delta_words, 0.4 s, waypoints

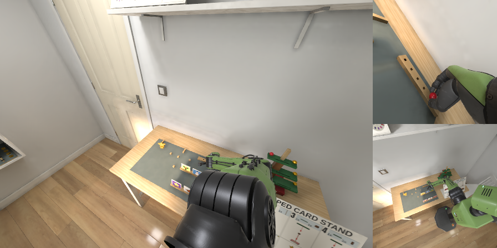R 215 805 539, 31 95 4, 20 -10 97, 14, tips 15 31 124, 24 60 125, 6 61 125, -10 40 59. Base. Head -60 39. Camera 842, 0 63 78, 100 0 0

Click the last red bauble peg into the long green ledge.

R up 16 near 1 close 14t501509497i499494498m500495498r500501497 B500500500 E500500
